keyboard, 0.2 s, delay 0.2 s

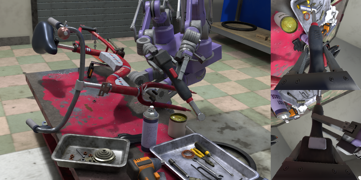R 168 496 1381, 42 9 -90, 82 -46 34, 62. L 208 547 1358, -29 60 -75, 28 -69 -67, 52. Camera 815, 2 40 91, 100 -6 0

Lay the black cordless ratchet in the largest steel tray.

R> a3 r5 w3 x10 L> x9
